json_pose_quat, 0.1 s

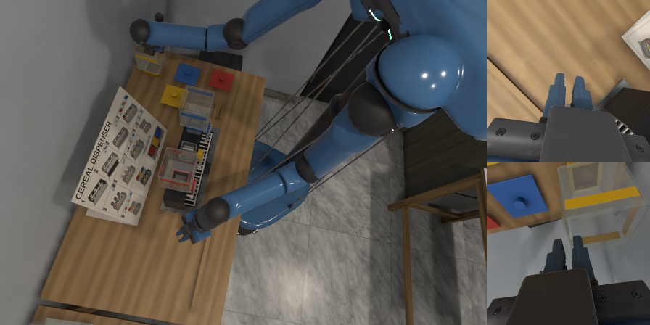R 577 -362 187, -14 -48 -87, 96 -28 0, 14. L 468 384 143, 46 20 -87, 40 -92 0, 14. Base. Camera 450 506 1179, -19 -35 -92, -98 6 18
{"right": {"position": [0.577, -0.362, 0.187], "rotation": [0.155, 0.773, 0.579, -0.207], "gripper": 0.014}, "left": {"position": [0.468, 0.384, 0.143], "rotation": [0.053, -0.946, -0.196, -0.252], "gripper": 0.014}, "base": [0.000, 0.000, 0.000]}

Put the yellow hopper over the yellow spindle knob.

{"right": {"position": [0.576, -0.370, 0.172], "rotation": [0.159, 0.771, 0.581, -0.208]}}
